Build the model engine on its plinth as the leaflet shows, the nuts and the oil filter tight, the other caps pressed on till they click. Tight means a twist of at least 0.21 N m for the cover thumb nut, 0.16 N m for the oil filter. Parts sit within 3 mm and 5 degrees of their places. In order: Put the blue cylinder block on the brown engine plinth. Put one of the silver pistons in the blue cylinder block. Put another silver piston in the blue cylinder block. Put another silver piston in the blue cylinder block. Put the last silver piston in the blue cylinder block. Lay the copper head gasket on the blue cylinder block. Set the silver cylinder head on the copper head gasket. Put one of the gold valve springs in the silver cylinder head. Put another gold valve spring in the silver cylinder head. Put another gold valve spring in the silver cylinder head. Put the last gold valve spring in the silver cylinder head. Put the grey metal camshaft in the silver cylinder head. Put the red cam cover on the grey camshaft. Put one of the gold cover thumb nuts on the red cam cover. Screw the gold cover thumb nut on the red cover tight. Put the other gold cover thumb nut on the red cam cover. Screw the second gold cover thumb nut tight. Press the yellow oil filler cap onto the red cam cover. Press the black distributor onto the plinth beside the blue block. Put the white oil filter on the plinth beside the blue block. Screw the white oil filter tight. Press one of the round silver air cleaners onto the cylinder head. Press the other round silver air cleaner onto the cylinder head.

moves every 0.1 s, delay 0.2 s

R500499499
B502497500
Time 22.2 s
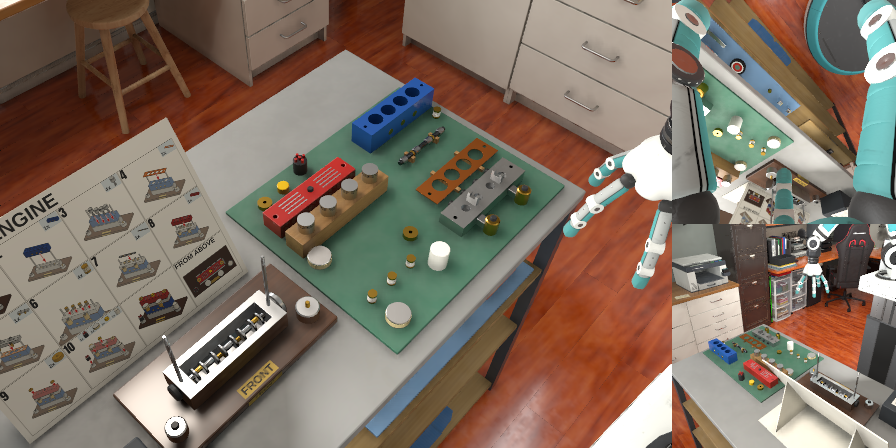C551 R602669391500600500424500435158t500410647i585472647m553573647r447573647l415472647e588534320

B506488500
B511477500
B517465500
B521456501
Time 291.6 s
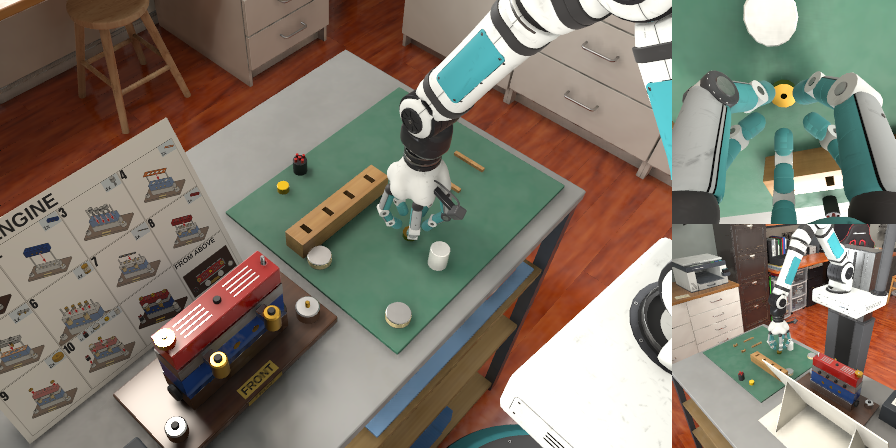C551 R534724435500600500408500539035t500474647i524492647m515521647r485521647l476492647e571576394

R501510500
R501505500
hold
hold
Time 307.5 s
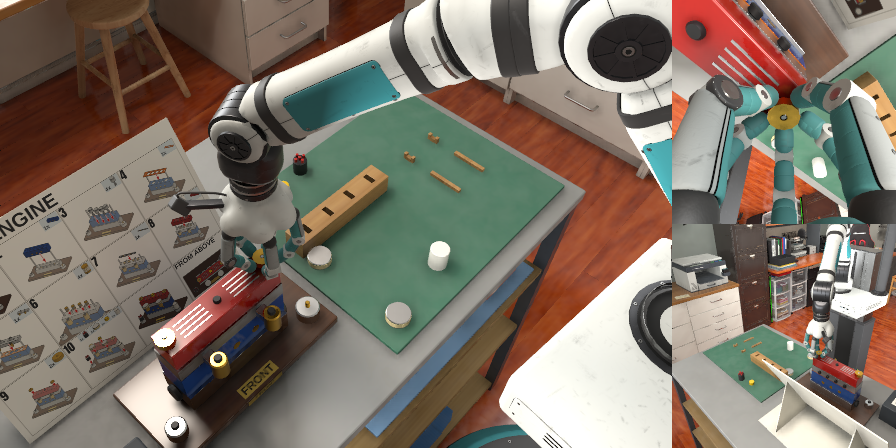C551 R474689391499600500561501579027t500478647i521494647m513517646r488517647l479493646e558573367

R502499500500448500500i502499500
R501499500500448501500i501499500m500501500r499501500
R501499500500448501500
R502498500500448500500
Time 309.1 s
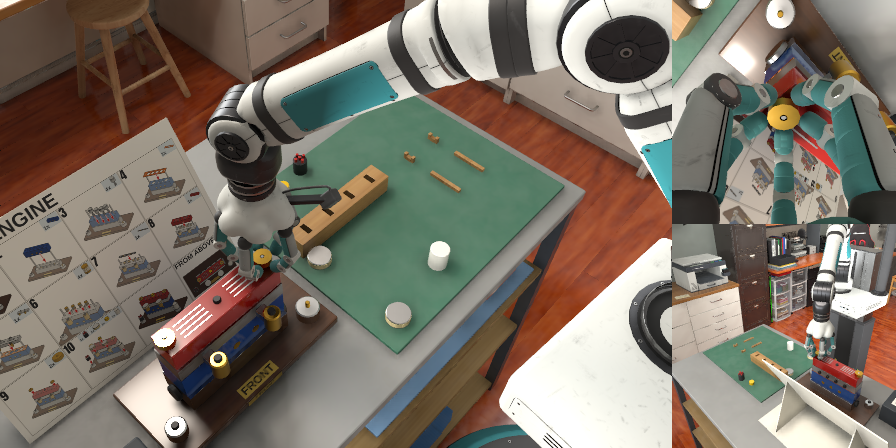C551 R474689391499600499445499417030t500477646i522493647m513518646r486519647l478493646e558572367

R502499500501448501500
R502499500500448501500
R501499500500448500500t500501500i498501500m500499500r501499500l501500500
R501499500500448500500t500505500i495502500m498497500r503496500l504501500
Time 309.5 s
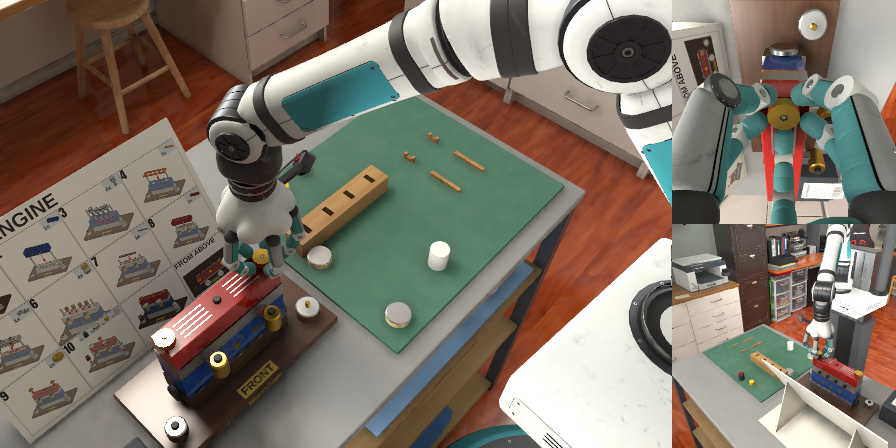C551 R475689391499600500510500401030t500477646i522493647m513518646r486519647l478493646e559572367

R501499499500448500500
R502499500500461500500t500505500i497501500m497497500r503496500l504502500
R502499500500482500500t500501499m498498500r501499499l502501500
Rt500504498i493502497m497496498r504495497l504502498
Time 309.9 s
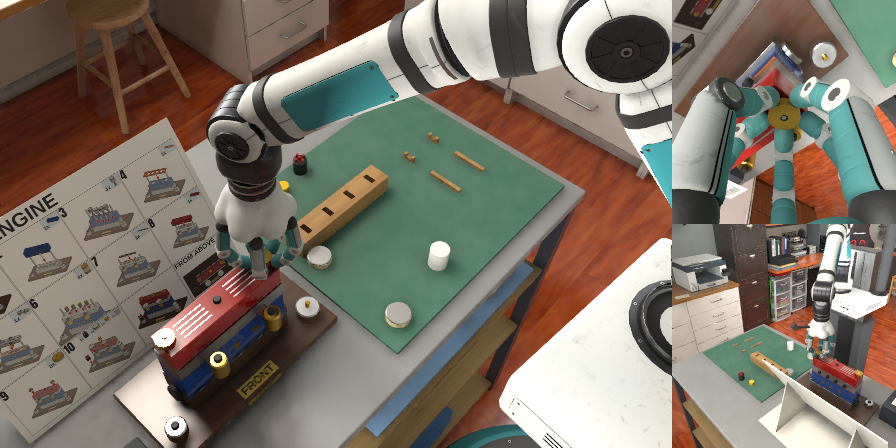C551 R474689391500600500579500438024t500480647i520494648m512517647r487516647l481494647e558573367

Rm498496498
Ri494501497
R502499499500514501500l504501498
R502499499500535501500
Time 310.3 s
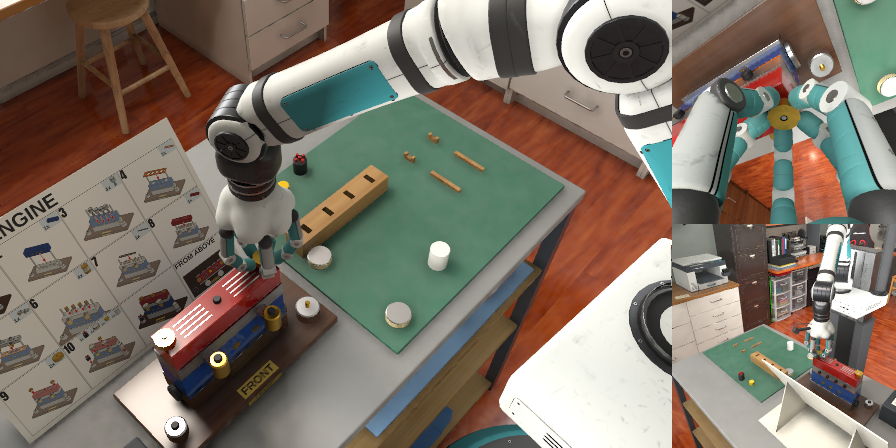C551 R474689391500600500579500439023t500480647i519494647m511516647r488516647l481494647e558573367

R501499500500548500500
R501499500500551499500t500504498i495504497m497498498l504500498
R501499500500552500500i494504497m497497498r504495497l505500498
R502499500500552500500t500505497i493504496m496496497l505500497
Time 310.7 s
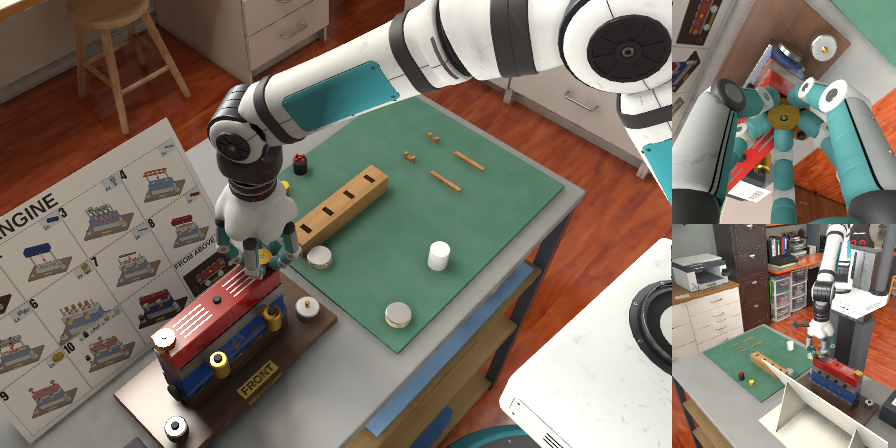C551 R474689391500600500522500402023t500481647i519494647m512515646r488516647l482494646e558573367

R502498500500552500500t500505498
R502498500500552500500
R501498499500552500500i494503497r504494497
R501498499500553500500
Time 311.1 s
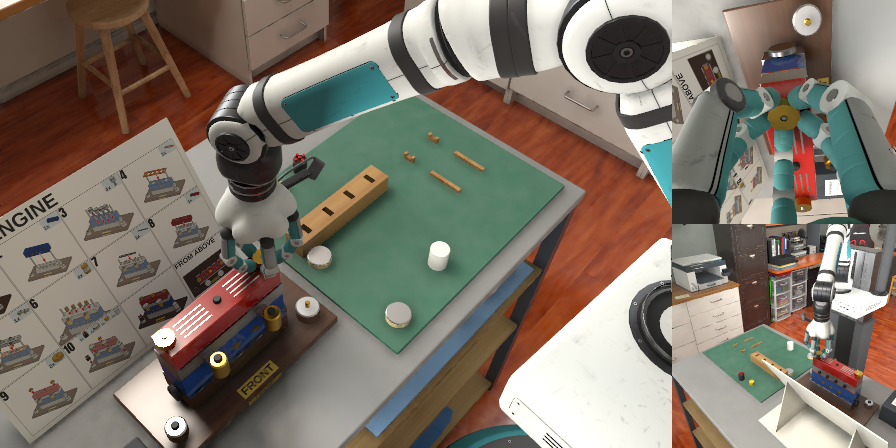C551 R474689391500600500447500415023t500481647i519494647m511515646r488516647l481494646e558572367

R501498500500553500500
R502498500499552500500
R502498500499552500500
R502498500500552500500
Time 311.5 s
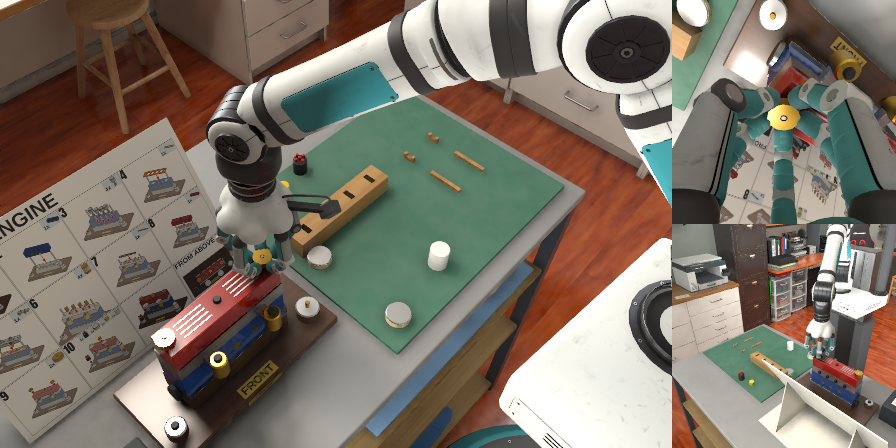C551 R474689391500600499403500478023t500481647i519494647m511515646r488516647l481494646e558573367

R501498500500552500500
R501498500500552500500
R502498500500552500500
R502498500500552500500
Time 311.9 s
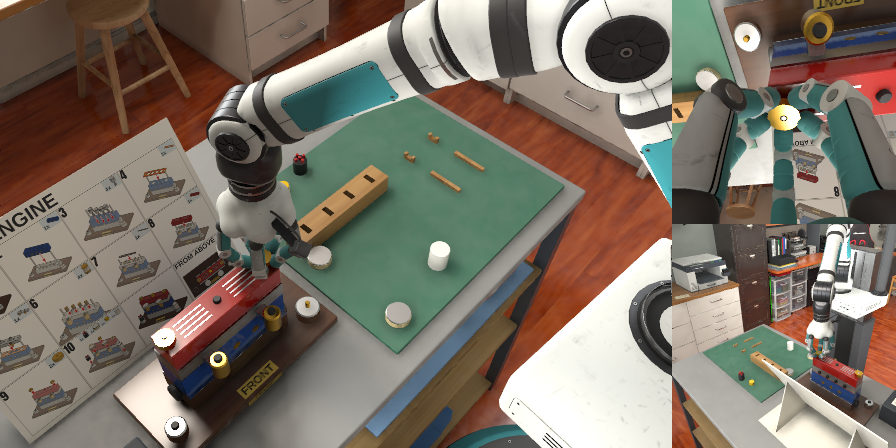C551 R474689391500600500415500553023t500481647i519494647m511516646r488516647l482494646e558573367

R501498500500552500500
R501498500500552500500
R502498500500552500500i494504497l505499498
R502498500500553500500
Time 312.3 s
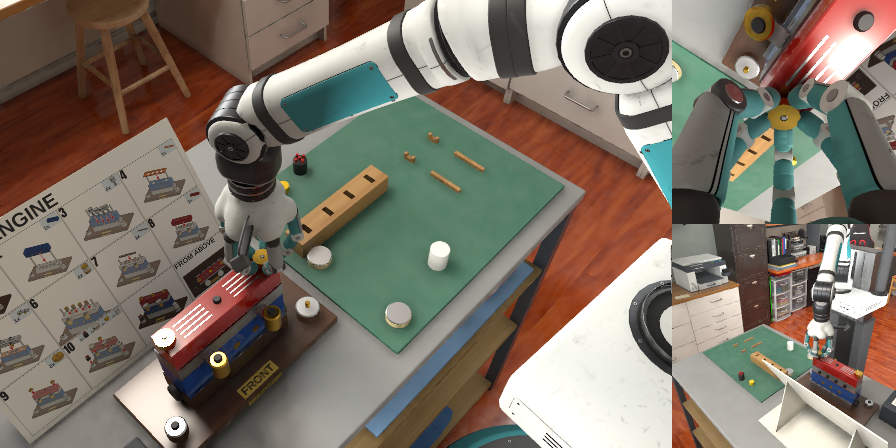C551 R474689391500600500476500597023t500481647i519494647m511516646r488516647l482494646e558573367

R502498500500553500500
R502498500500552501500
R502498500500552501500
R501498500500552500500t500503498i496502498m498498498r503496498l503500499
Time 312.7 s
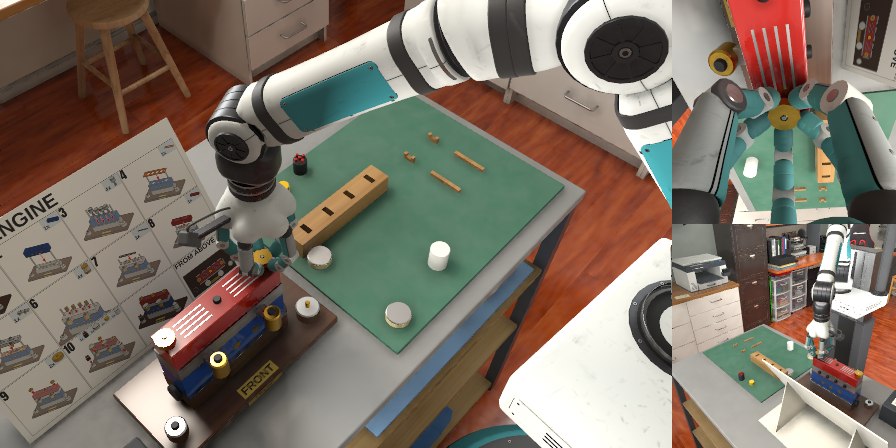C551 R474689391499600500552501585023t500481647i519494647m511516646r488516647l482493646e558572367

R501498500500552500500t500501500i499500500m500499500r500499500l501500500
R502498499500545500500t500499500i501500500m500501500r500501500l499500500
R502498499500509500500m500501500r500501500
R501499500500470500500t500499500i501500500m500501500r499501500l499499500
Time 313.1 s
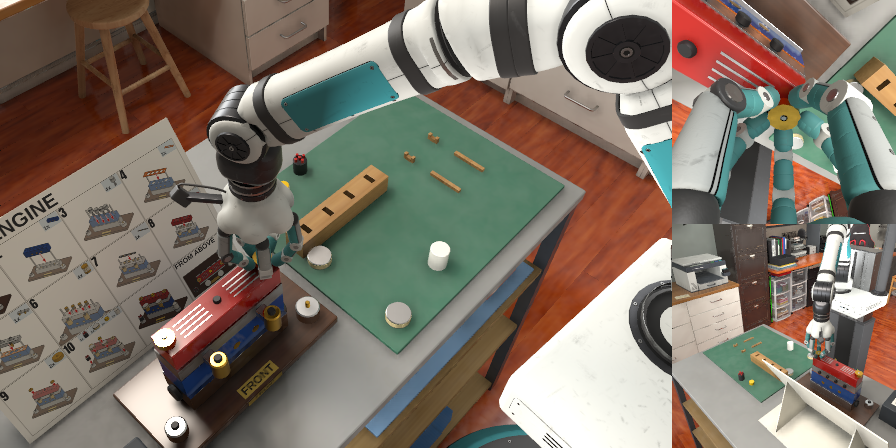C551 R474689391500600500593501537025t500480647i520493648m512516646r487517647l481493646e558572367

R501499500500451500500t500499500m501501500l499499500
R502499500500448500500t500497500i502499500m502502500r498502500l498499500
R502499500500448501500
R502499500500448501500
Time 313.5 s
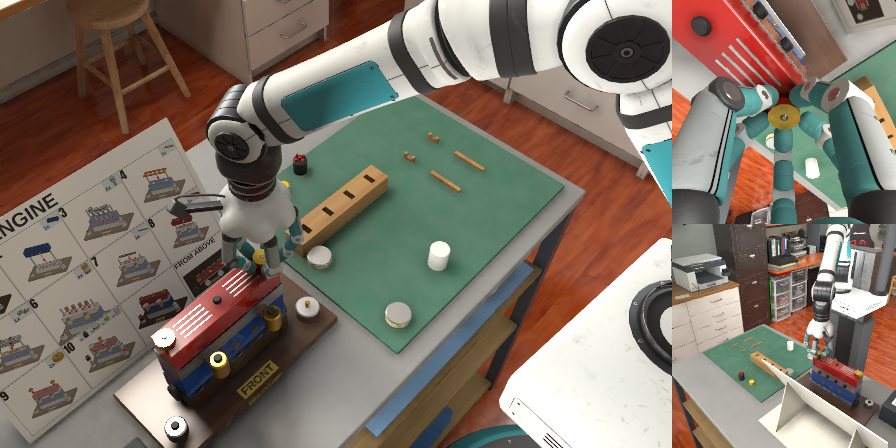C551 R474689391500600500548500587029t500477647i521493647m513518647r486518647l479492646e558573367

R502499500500448500500i501500499r500501499
R501499500500448500500l499501500
R501499500500448500500t500500499
R501499500500448500500
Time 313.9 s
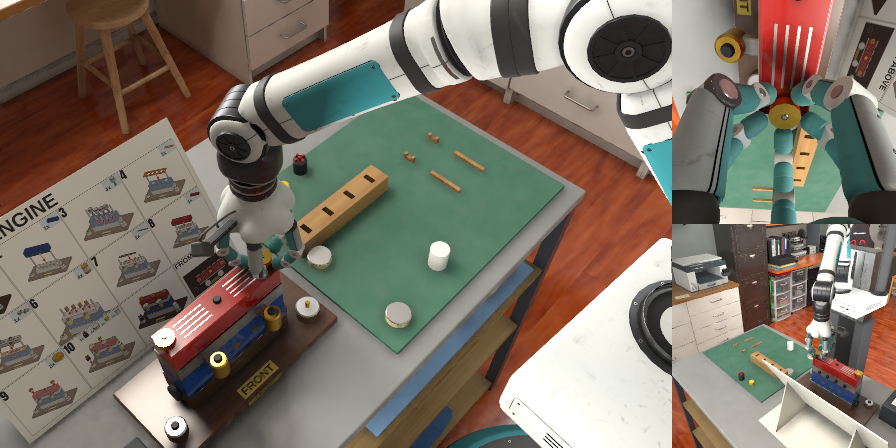C551 R474689391500600500473500596031t500476647i522493647m514519647r486519646l478493646e558573367

R502499500500448501500
R502499500500448501500
R502499500500448500500r501500500
R501499500501448500500
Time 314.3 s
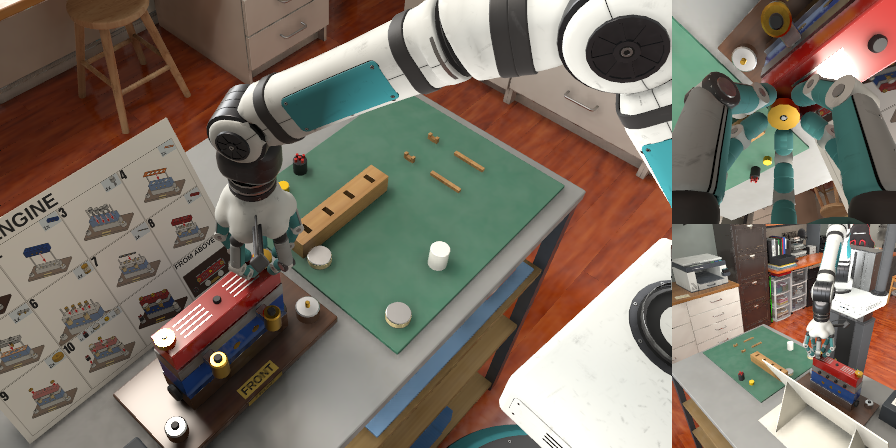C551 R475689391499600499413500549032t500476646i523493647m514519647r486519646l478493646e559572367

R501499499501448500500
R502499499500448500500
R502499500500448500500
R501499501500448501500
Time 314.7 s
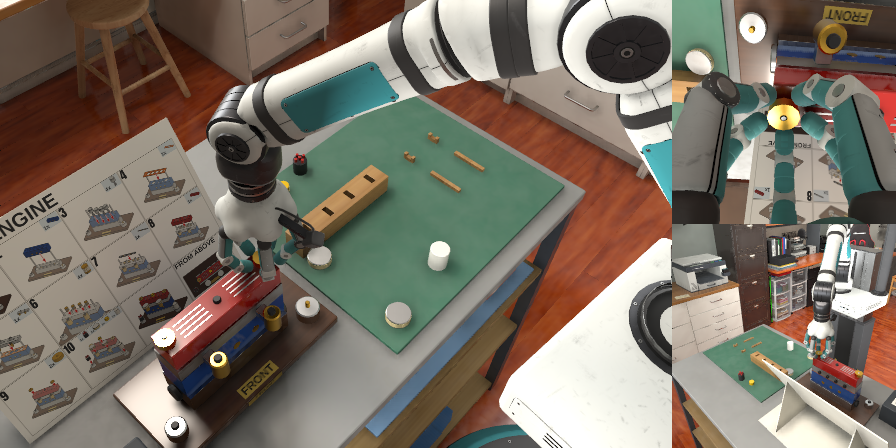C551 R474689391500600500401500483031t500476646i523493647m514519647r486519646l478493646e558573367

R501499500500448501500
R502499500500448500500
R502499499500447500500
R501499500500448500500
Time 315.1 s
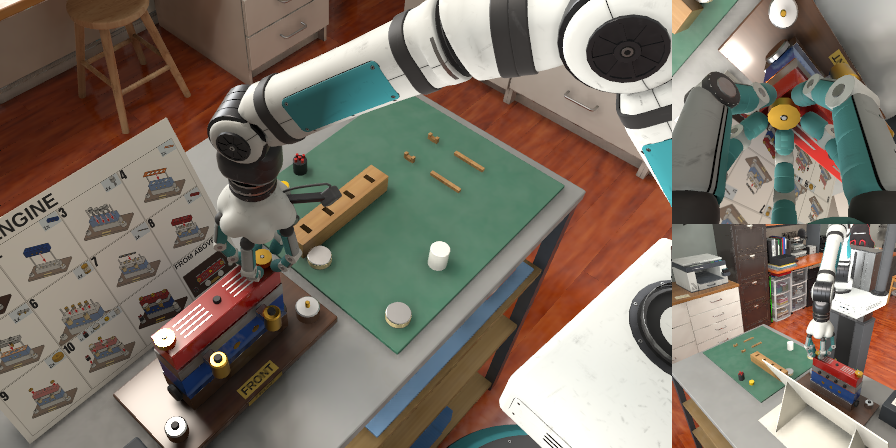C551 R474689391500600500442499419031t500476646i523493647m514519647r486519646l478493646e558573367

R501499500500448500500
R502499500500448501500
R502498500500448501500i499500500m500499500
R502498500501448501500t500504500i496501500m498497500r502497500l503501500
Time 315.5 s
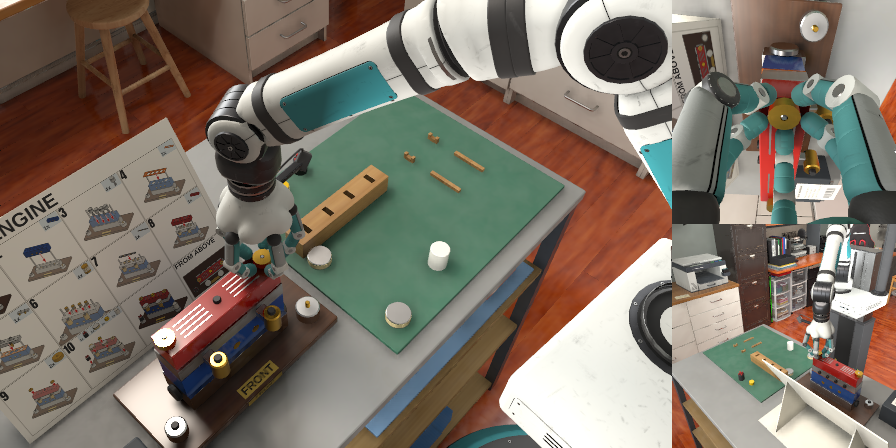C551 R474689391500600499525499403031t500476646i523493647m514519647r486519646l478493646e558573367

R501499500501448501500i495501500m497496500r502496500l504501500
R501499499500458500500t500504500i495501500m497496500r502496500
R501499500500478500500t500505500i495501500m498498500r503496500l504501500
Rt500501499i497501498m498497498r501498499l502501499
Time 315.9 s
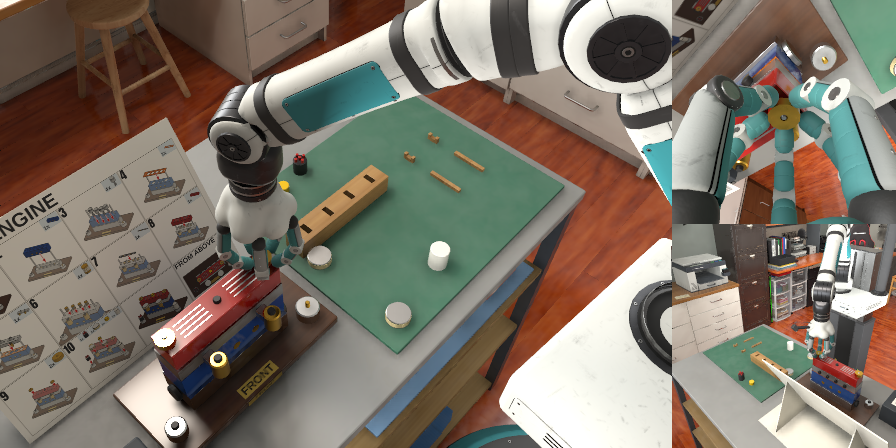C551 R474689391500600500577500437025t500479647i519494647m512517647r488516647l480493647e558573367

R502499500t500503498i493502496m496493496r504495497l506503497
Ri494501496r503496497l505503497
R501499500500510500500t500502499i495500498m498495498r502497498l504502498
R501499500500530500500r502498498
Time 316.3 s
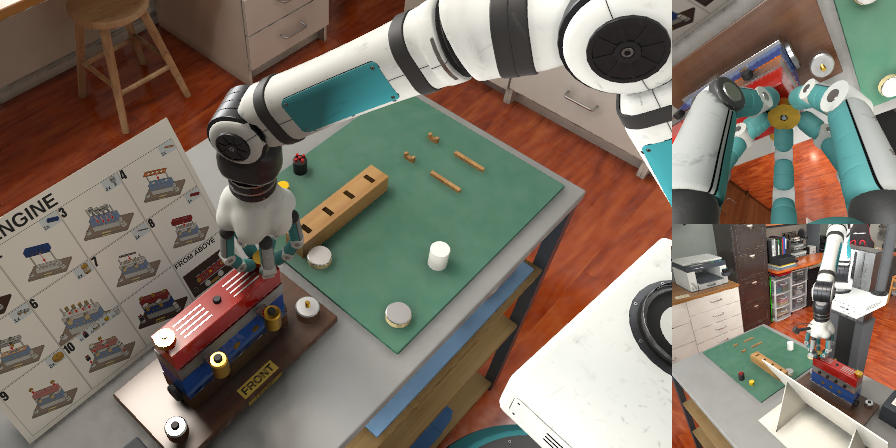C551 R474689391500600500580500440023t500480646i519494647m511516647r489515646l481493646e558573367

R502498500500546500500
R502498500500551500500i495502498
R502499500500552500500t500503498i494503497m496495497r502496498l505502497
R502499500500552500500t500504498m495495497
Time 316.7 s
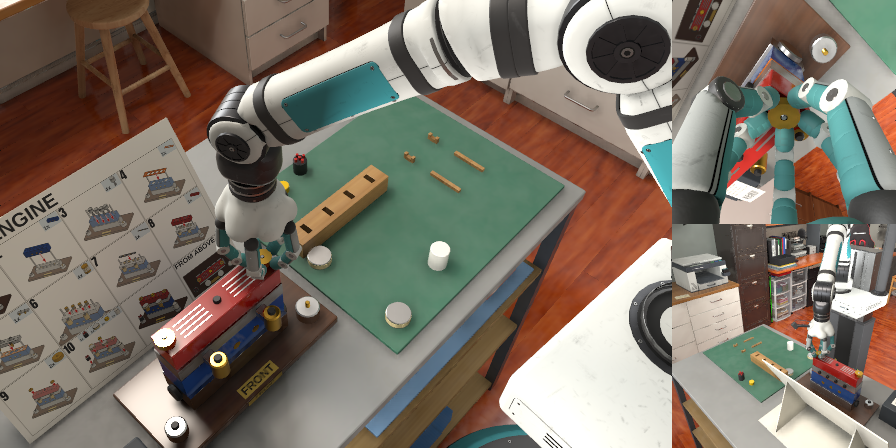C551 R474689391500600500535500406023t500480646i518493647m512516647r489516646l481494646e558572367

R502498500500552500500r502495498
R501498500499552500500
R501498500499553500500t500503499l506501497
R502498500500553500500
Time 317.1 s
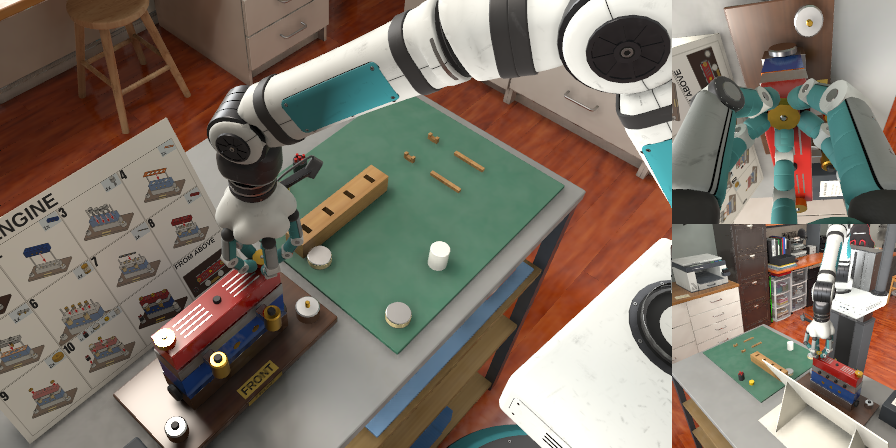C551 R474689391500600500459499409023t500480646i518494647m512516647r489516646l481494646e558573367

R502498500500552500500
R501498500500552500500
R501498500500552500500
R502498499500552500500
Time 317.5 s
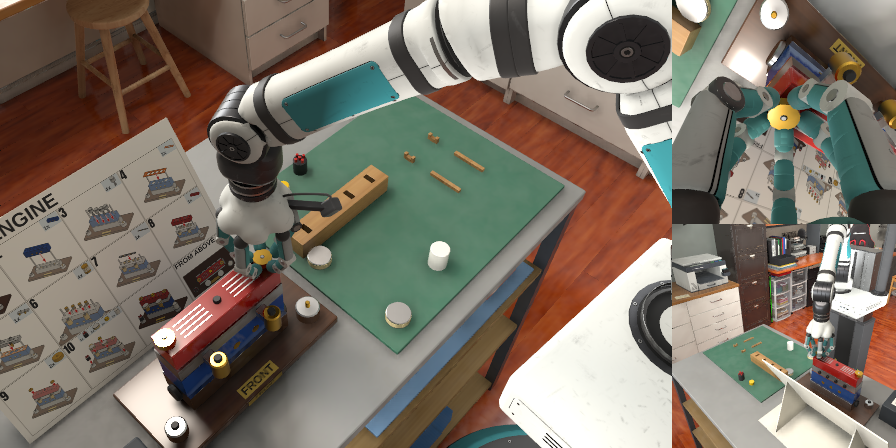C551 R474689391499600500406499465023t500480646i518494647m512516647r489515646l481494646e558572367

R502498500500552500500
R502498500499552500500
R502498500499552500500
R502498500500552500500
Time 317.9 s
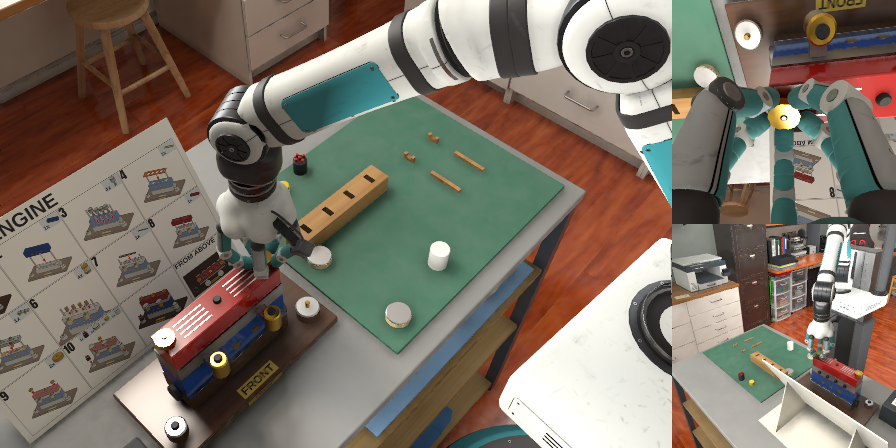C551 R474689391500600500409500540023t500480646i518494647m511516647r489515646l481494646e558572367

R502498499500552500500
R502498499500552500500
R501498500500553500500
R501498500500553500500
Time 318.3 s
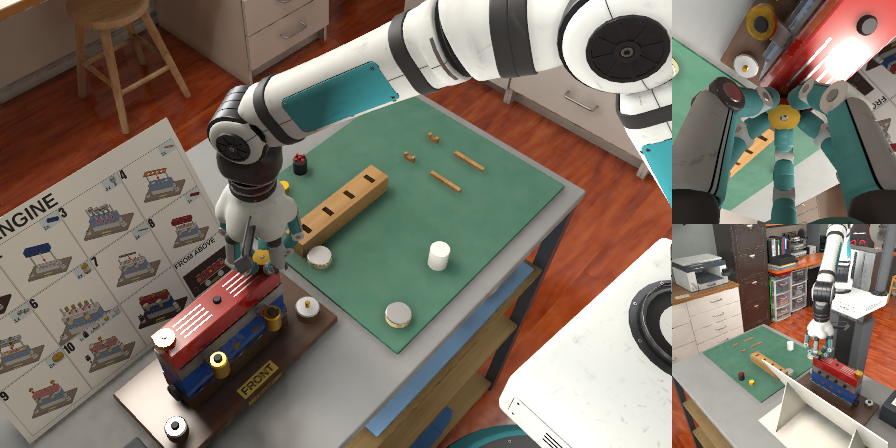C551 R474689391500600500463500593023t500480646i518494647m512516647r489516646l481494646e558572367

R502498500500552500500
R502498500500552500500
R501498499500552500500
R501498499500552500500t500502499i496502498m497496498r501497499l504501499
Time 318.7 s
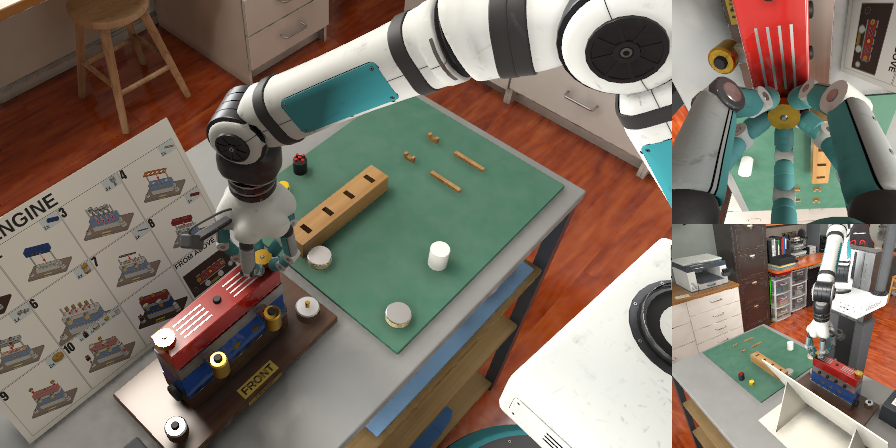C551 R474689391500600500549500587023t500480646i518494647m512516647r489515646l481494646e558573367

R502498500500552501500t500501500i499500500m499499500r500499500l501500500
R502498500500549501500t500499500i501500500m501500500r500500499l499500500
R501498500500517500500r500501500
R501499500500476500500t500499499i501500499m500501499r499501499l499500499
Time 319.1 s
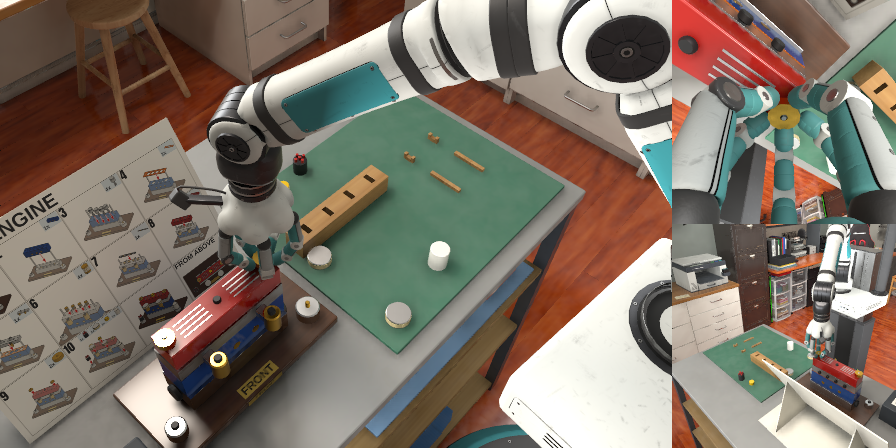C551 R475689391499600500592501539025t500479647i519494647m512517648r488516647l480493647e558572367

R501499500500454500500t500499500r499501500l499499500
R502499500500448500500t500498500i502499500m501502500r499501500l498499500
R502499500500448500500r499501500
R502499500500448500500l500500499
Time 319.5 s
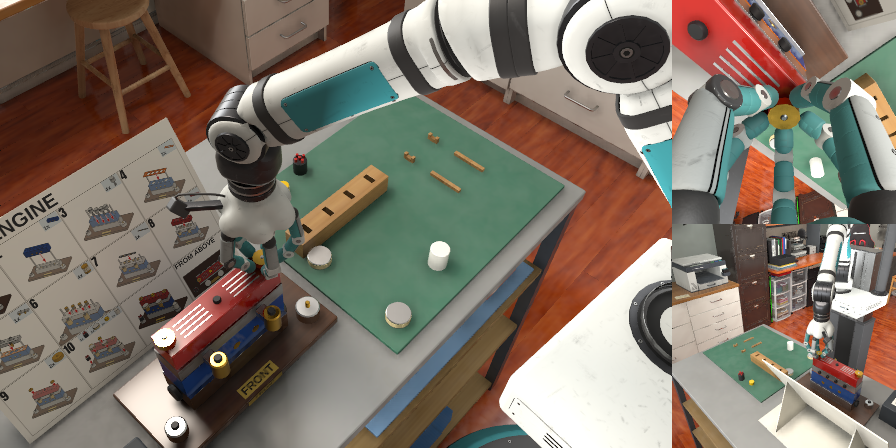C551 R474689391500600500560500580028t500478646i521494646m513518647r487518646l479493646e558573367

R502499500500448500500i501499500m501501500r500501500l500501500
R501499499500448501500
R501499499500448501500i501500500l499500501
R502499500500448500500
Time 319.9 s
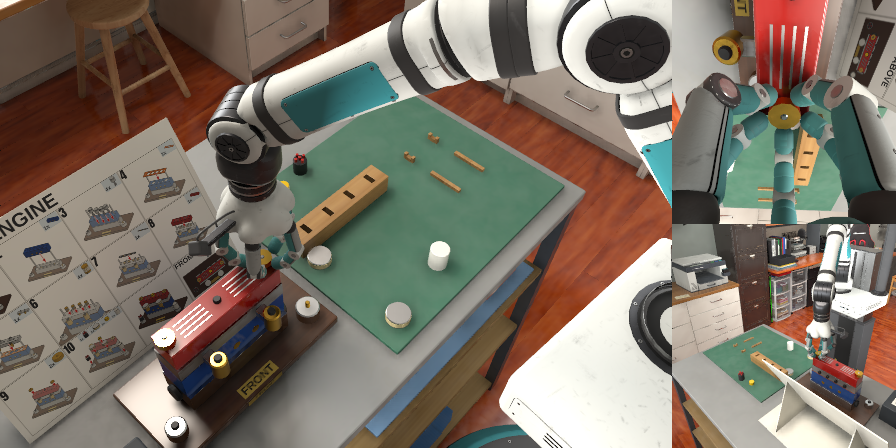C551 R474689391499600500486500599030t500477646i522493647m514519647r487518646l478493646e558572367

R502499500500448500500
R501499500500448500500r499501500
R501499500500448500500
R502499500500448500500
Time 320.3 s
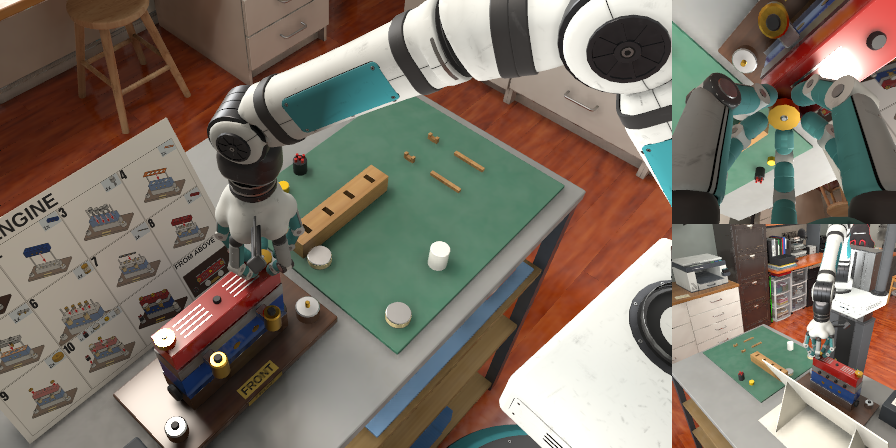C551 R474689391500600500415500553030t500477646i522493647m514519647r487519646l478493647e558573367

R502499500500448500500
R502499500500448501500
R501499500500448501500
R501499500501448500500
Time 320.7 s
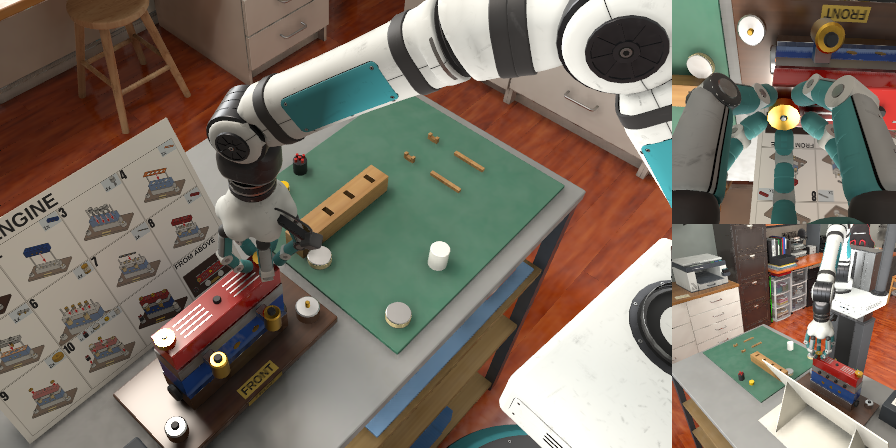C551 R474689391500600499401499487031t500477646i523493647m514519647r486519646l478493647e558573367

R501499500501447500500
R502499500500448500500
R502498500500448500500
R502498500500448501500
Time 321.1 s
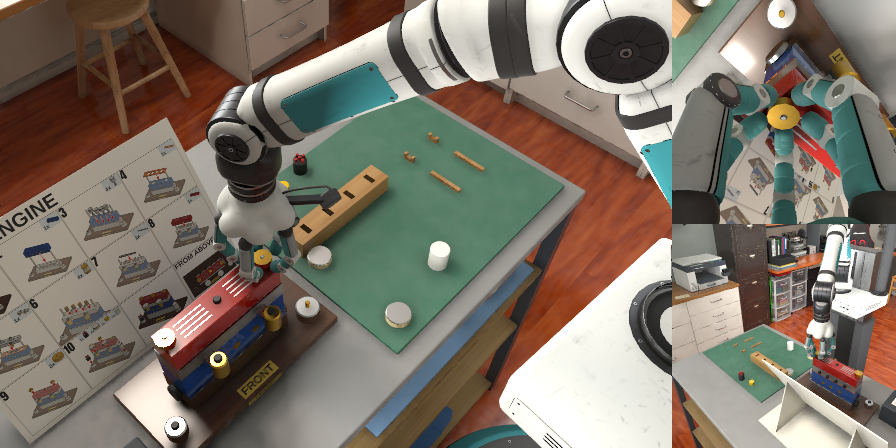C551 R474689391500600500439500421031t500477646i523493647m514519647r486519646l478493647e558573367

R501499499500448501500
R502499500500448500500
R501499500500448500500
R501499500500448501500t500503501i496501500m498496500r502498501l503501500
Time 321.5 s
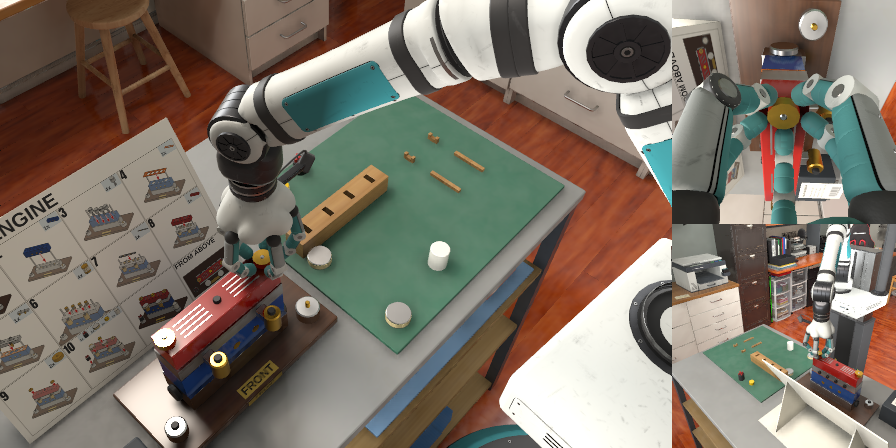C551 R474689391500600499512500401031t500477646i523493647m514519647r486519646l478493647e558573367

R502499500500448501500t500504501i495501500m497495500r502497501l505502500
R502499500501454500500t500505500i495501500m496495500r503496500
R502499500501474500500t500503499i499500499m497496499r504495499l505501499
R501499499500492500500t500504498i495502497m497496497r503496497l505501497
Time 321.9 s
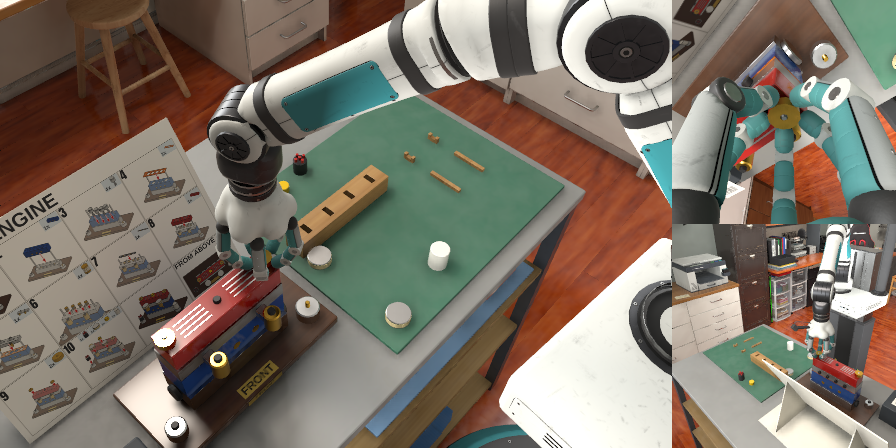C551 R474689391500600500576500435025t500480647i519494647m512516647r487517647l481494647e558573367

Rt500505497i493502496m496494496r504495496l506502496
hold
R502498500500506501500i494502497
R502498500500526501500m497495497l505502498
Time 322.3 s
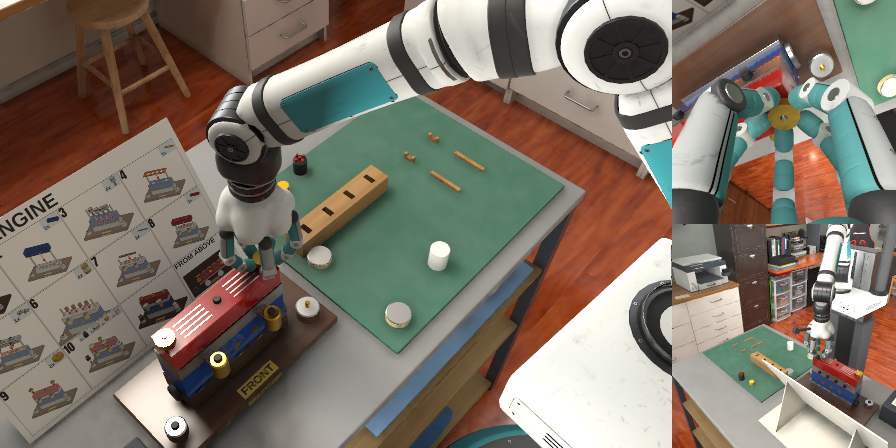C551 R474689391500600500580500440023t500481647i519494646m511515647r488516646l482494646e558573367

R501498500500544500500
R501498500500551500500
R501498499500552500500
R502498499499552500500
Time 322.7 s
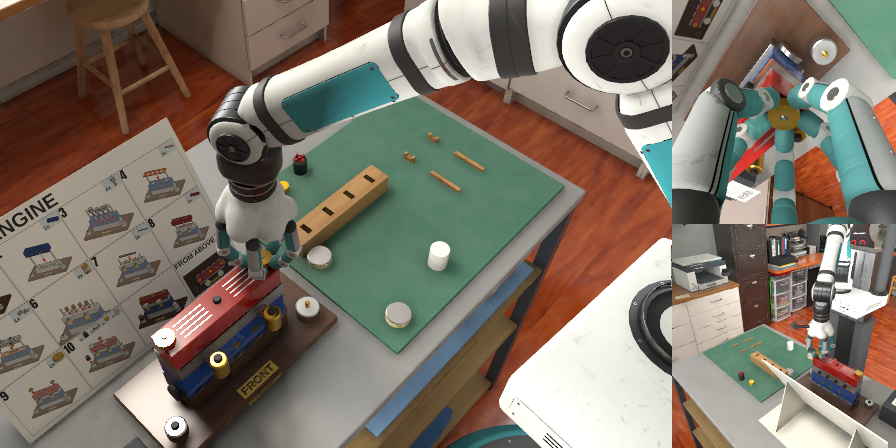C551 R474689391500600500538500408023t500481647i519493646m512515647r489517646l482495646e558573367

R502498500499552500500i495504498m495495497r502495498
R502498500500552500500
R501498499500552500500
R501498499500552500500m496495497l506500497
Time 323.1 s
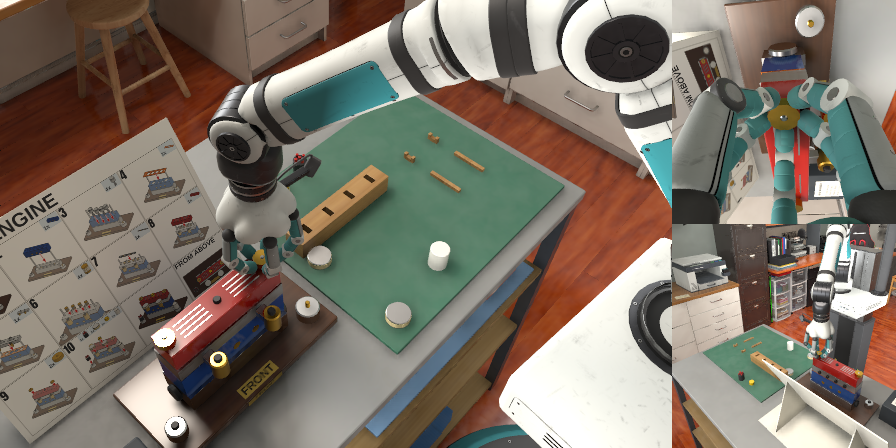C551 R475689391500600500462500407023t500481647i519494647m512515647r488517647l481495646e558572367

R501498500500553500500
R501498500500553500500
R501498500499552500500
R501498500499552500500
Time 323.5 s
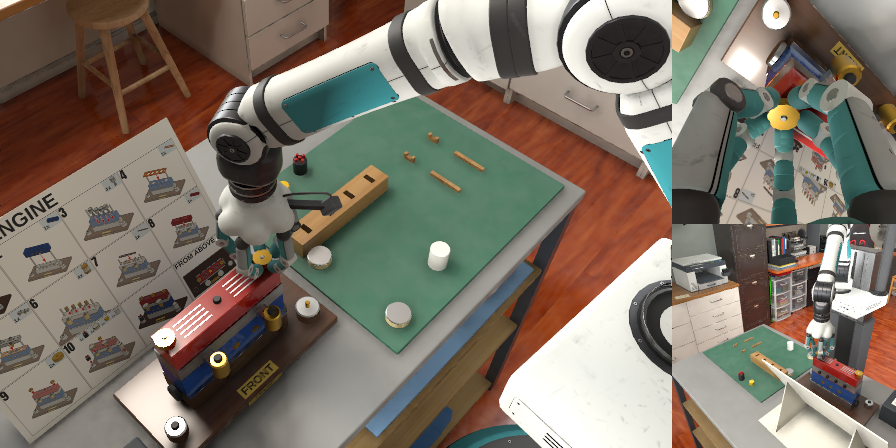C551 R474689391500600500405500470023t500481647i519494647m511515647r488516647l481494646e558573367

R502498500500552500500
R502498500500552500500
R502498500500552500500
R502498500500552500500
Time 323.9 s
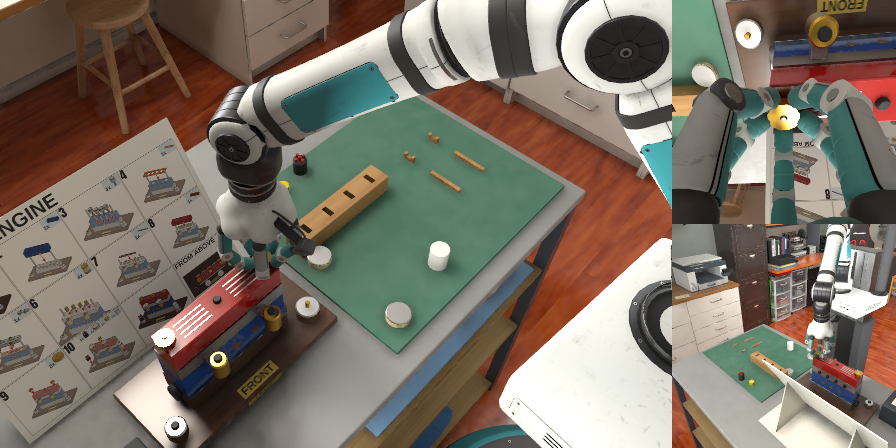C551 R474689391500600500407500537023t500481647i518494647m511515647r488516647l481494646e558573367

R501498500500552500500
R502498500500552500500
R502498500500552500500
R502498500500552500500
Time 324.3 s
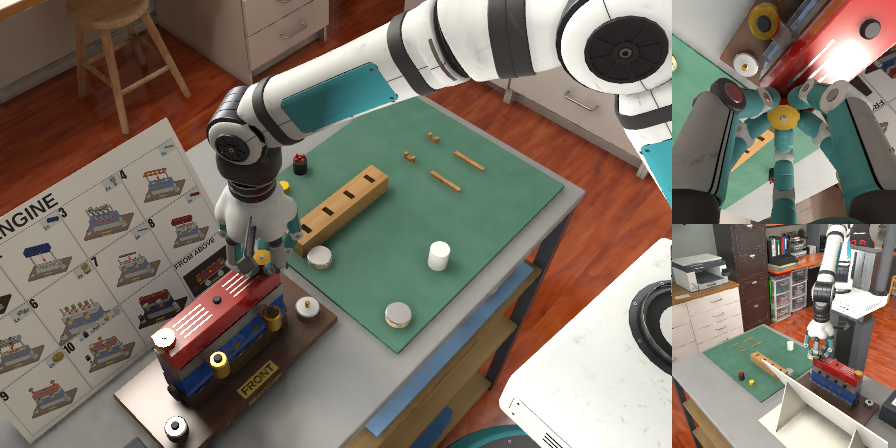C551 R474689391500600500469500595023t500481647i519494647m511515647r488516647l482494646e558573367

R502498500500553500500
R502498500500553500500
R502498500500552500500
R502498500500552500500t500504499i496503498m497496498r503496498l505501498
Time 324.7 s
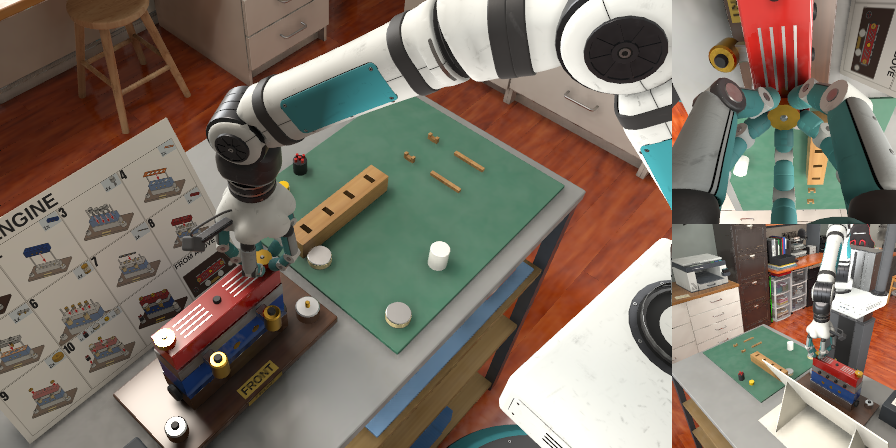C551 R474689391500600500545500589023t500481647i519494647m511515647r488516647l482494646e558573367

R502498499500552500500t500501499i498501499m499498499r501499499l502500499
R502498499500552500500t500500499i501500500m500501500r499500500l499500500
R502498500500525500500t500499500m500501500r499500500
R502498500500483501500t500499500i501500500r499501500l499499500
